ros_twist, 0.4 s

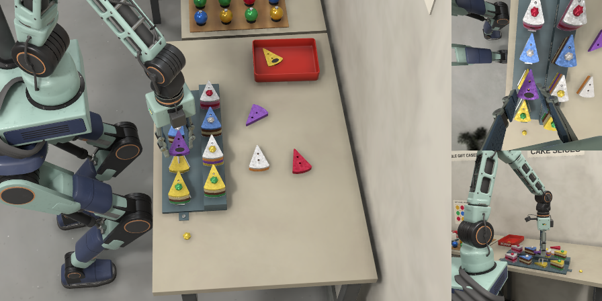R 304 -236 98, 1 -1 -100, 98 21 1, 47. Base. Camera 248 -1153 1365, 11 56 -82, 98 -21 -2

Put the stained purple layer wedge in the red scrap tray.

twist: {linear: {x: 0.169, y: 0.127, z: 0.045}, angular: {x: 0.01, y: 0.00, z: 0.23}}
gripper: {position: 0.043}
cmd_vel: {linear: {x: 0.000, y: 0.000}, angular: {z: 0.000}}
